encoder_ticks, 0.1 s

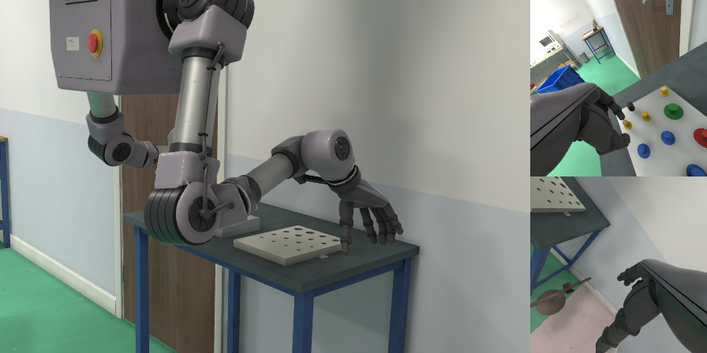R joints -25 12 134 0 -72 0, 335 -329 158, 1 -19 -98, 100 8 -1, 96, tips 15 -12 123, 26 105 124, 5 106 125, -16 106 122, -40 102 103. L joints 16 21 67 -15 -73 91, 501 554 81, 16 -2 -99, -1 -100 2, 13, tips 15 -27 124, 22 -66 126, 5 -43 74, -11 -40 66, -27 -38 59. Torso joints 614. Base. Camera -593 -1024 500, 68 71 -18, 73 -68 3
1763,2183,3572,2045,1229,2049,96,15,-12,123,26,105,124,5,106,125,-16,106,122,-40,102,103,2232,2292,2811,1874,1214,3087,13,15,-27,124,22,-66,126,5,-43,74,-11,-40,66,-27,-38,59,614,0,0,2048

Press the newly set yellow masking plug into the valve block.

1763,2184,3573,2046,1229,2050,96,15,-12,123,26,105,124,5,106,125,-16,106,122,-40,102,103,2265,2272,2751,1838,1205,3069,13,15,-27,124,22,-66,126,5,-44,73,-11,-40,66,-27,-38,59,614,0,0,2048
